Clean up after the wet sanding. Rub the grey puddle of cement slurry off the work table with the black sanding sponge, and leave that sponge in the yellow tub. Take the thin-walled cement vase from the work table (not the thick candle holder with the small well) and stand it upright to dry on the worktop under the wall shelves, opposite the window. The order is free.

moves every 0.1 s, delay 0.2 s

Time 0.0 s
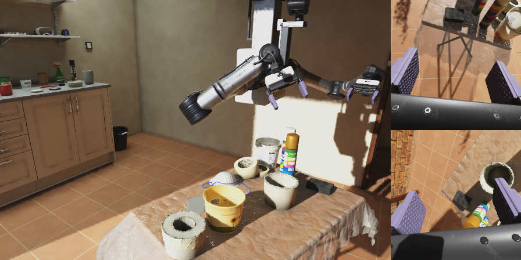C518 R581549474536580452409542503094e499561499 L695565562443561445429498571094e719571662

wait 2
R501501500
R502502500
R503503500501499499500
R504504500e503504499
R505505499502499499500e504506498
R507506499502499499500e505505497
R508507500502498499500e504506498
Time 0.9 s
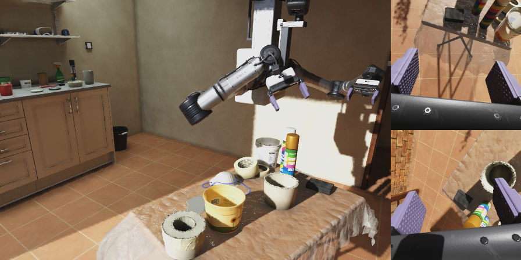C518 R583551474537580453410543502094e500562498 L695565562443561445429498571094e719571662

R509509500502498499500e505507498
R511510500503498499500e508507496
R513510501503497499500e509508495
R514511501503497498500e509508496
R516512502503496498500e509509496
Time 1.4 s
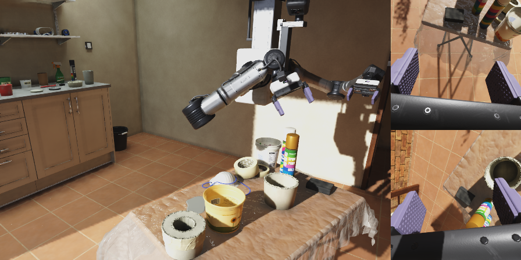C518 R588556473540582459410544501094e504566496 L695565562443561445429498571094e719571662

R517513503503496498500e510509496
R519513503503496498500e511509495
R520514504503495499500e512509494
R521514505503495499500e514509494
R523515506504495498500e515510494
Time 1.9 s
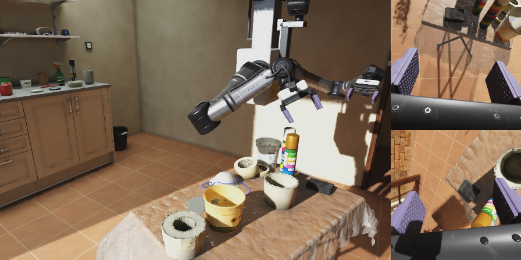C518 R598563475545583467412547497094e510571494 L695565562443561445429498571094e719571662

R525515508504494498500e516509493
R525515509503494498500e517508493
R526514510502493499500e518508493
R527515512502493499500e519507492
R528515513502493499500e520506492
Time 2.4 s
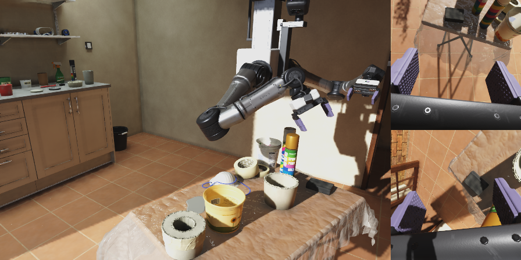C518 R611571479551583477414550491094e519575490 L695565562443561445429498571094e719570662

R528514515503492499500e520505492
R528514516502492500500e521503491
R528515517501492500500e522503491
R527514518501491500500e521501491
R525514519500491501500e521499491
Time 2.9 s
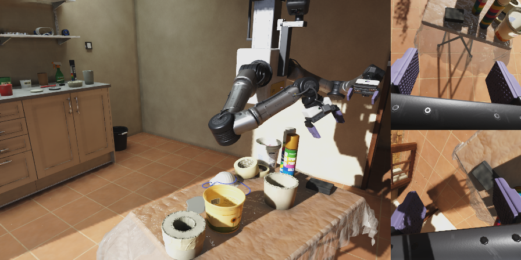C518 R626579487553584488416551480094e530577485 L695565562443561445429498571094e719571662

R524514519500491501500e522498491
R524514519499491501500e521496491
R522514519499491502500e521494491
R519514519498491502500e521493491
R517515519498491502500e520492491
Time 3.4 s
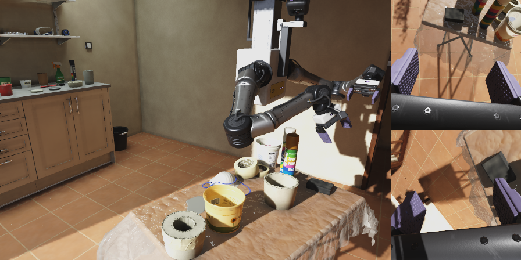C518 R640587497553585496420549466094e543576480 L695565562443561445429498571094e719570662

R515515518497492502500e519490492
R514515516497492503500e519488492
R511515515497492503500e518487492
R509515513496492503500e518487493
R506515510495492503500e515485493
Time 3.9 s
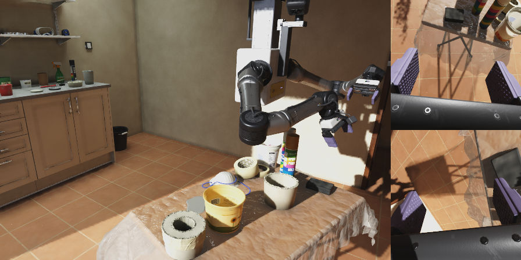C518 R649596507549587500424542450094e554570475 L695565562443561445429498571094e719571662

R505516508495493504500e516486494
R503516506495494504500e515485494
R501515505495494504500e513483494
R499514502495494504500e511484495
R498514500495495504500e510483495
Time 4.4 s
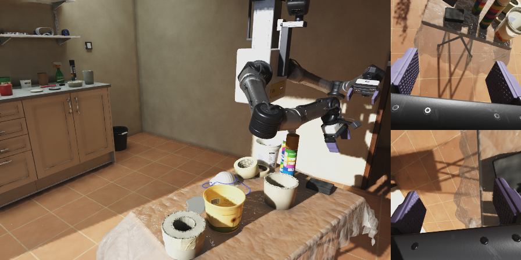C518 R652605512543590497429532437094e562562472 L695565562443561445429498571094e719571662

R497514498494495504500e510484496
R496512496494495504500e509485497
R495512495495496504500e507485497
R494511493495497503500e506486498
R494510492495497503500e506485498
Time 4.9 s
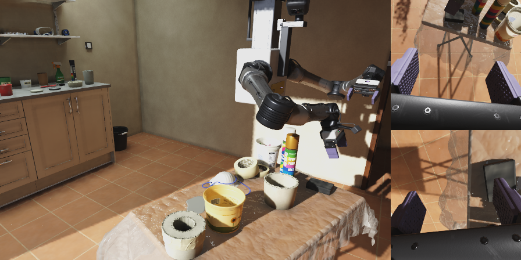C518 R651612511536593492434519428094e567554470 L695565562443561445429498571094e719571662

R493509492496497504500e506484498
R494507492496498503500e505488499
R494507491496498503500e504489499
R493506492496498503500e503489499
R494504492496499502500e502490499
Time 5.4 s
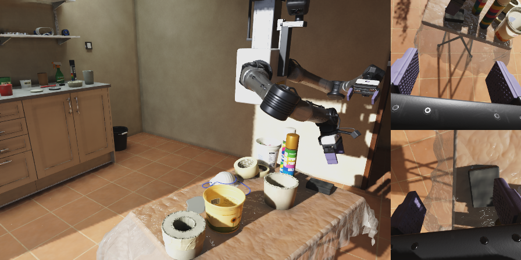C518 R647617507532594485437509423094e570546469 L695565562443561445429498571094e719571662

R495504492497499502500e501491499
R495504493498499502500e502493500
R496503495498499502500e502495500
R497502496e501496500
R498501497499500501500e502495500
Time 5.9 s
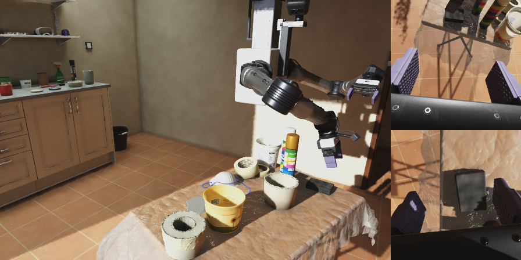C518 R644620502528594481439502421094e571542468 L695565562443561445429498571094e719571662

hold
hold
hold
hold
R495511501501500501500
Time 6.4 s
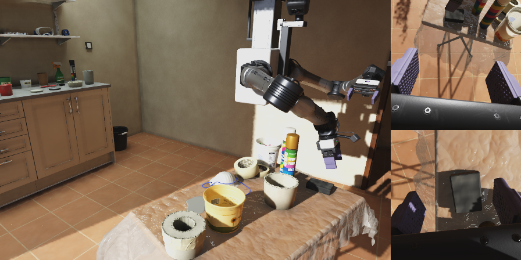C518 R643620501527594479439500421094e571541468 L695565562443561445429498571094e719570662

R490524502502501502500
R486535503503502504500
R484540504503502504500
R488537503502502503500
R492532502501501502500
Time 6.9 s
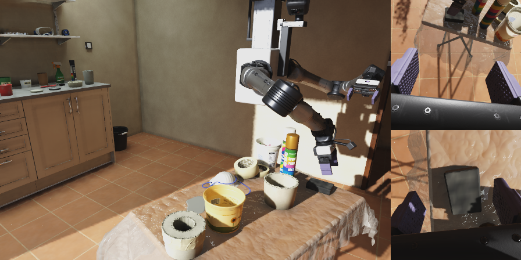C518 R639632502522596482437500422094e571548469 L695565562443561445429498571094e719570662

R497526501
R499521500
R500512500
hold
hold
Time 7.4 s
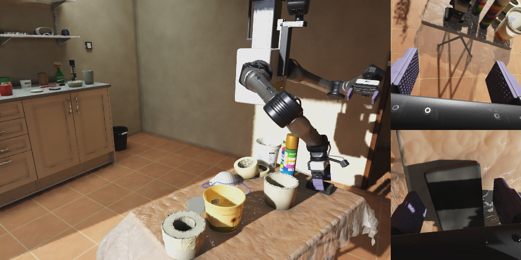C518 R636647503520597483436500423094e574555471 L695565562443561445429498571094e719570662

R500500500500500500462
hold
hold
hold
hold
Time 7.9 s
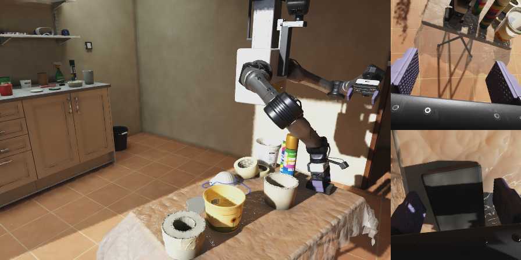C518 R636648503520597483436500423094e574555471 L695565562443561445429498571094e719570662

hold
hold
hold
hold
hold
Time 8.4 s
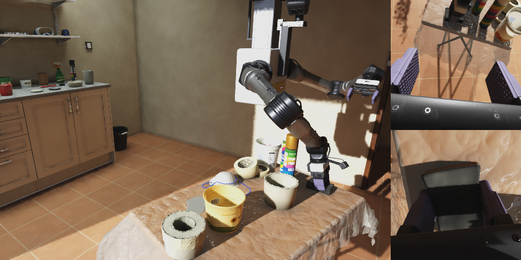C518 R636647503520597483436500423058e574555471 L695565562443561445429498571094e719570662

hold
hold
R500488498500501500500
R501475495499502499500
R502463491498502498500
